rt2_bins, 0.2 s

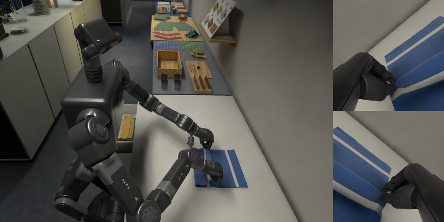R 521 -112 858, 23 0 -97, 97 1 23, 0, tips 17 41 126, 22 55 127, 2 49 125, -13 47 122, -28 49 110. L 523 86 857, 22 1 -98, -98 -1 -22, 0, tips 15 -39 125, 21 -54 126, 2 -50 126, -13 -47 122, -27 -49 109. Base. Camera 233 -725 1731, 5 79 -61, 100 -3 4

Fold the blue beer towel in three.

0 127 128 128 129 125 128 255 128 128 128 128 128 128 128 128 128 128 128 128 128 128 128 127 128 129 127 124 128 254 128 128 128 128 128 128 128 128 128 128 128 128 128 128 128 128 128 128
